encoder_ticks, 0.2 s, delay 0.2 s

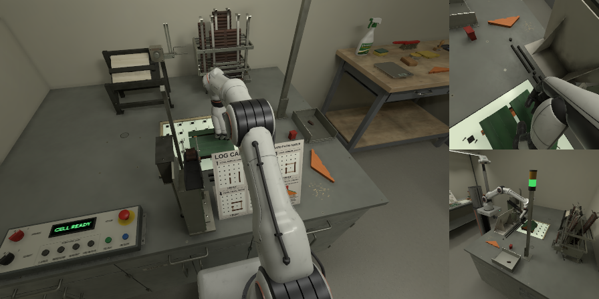R joints -1 55 56 -32 89 134, 795 -12 929, 47 15 -87, -79 -37 -49, 23, tips 23 36 154, 24 98 157, 9 61 105, -14 57 94, -31 56 85. Torso joints 575. Base. Head -12 47. Camera 21 140 1641, 67 -14 -73, -21 -98 0
2033,2677,2685,1688,3057,3572,23,23,36,154,24,98,157,9,61,105,-14,57,94,-31,56,85,575,0,0,2048,1913,2583

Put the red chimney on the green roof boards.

2107,2659,2739,1653,2931,3214,23,23,35,154,24,97,156,9,61,105,-14,57,94,-30,56,85,575,0,0,2048,1914,2582
